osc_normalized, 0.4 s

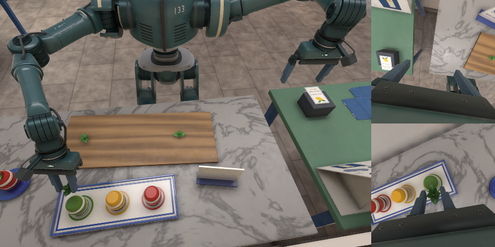R 662 -297 982, 41 -3 -91, -9 -100 0, 34. L 400 448 1149, 0 0 -100, 0 -100 0, 110. Base. Camera 870 27 1585, -57 6 -82, 6 100 3

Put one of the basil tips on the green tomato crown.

[0.019, 0.003, -0.003, -0.011, -0.007, -0.021, 0.41, 0.000, 0.000, 0.000, 0.000, 0.000, 0.000, -1.00, 0.000, 0.000, 0.000]
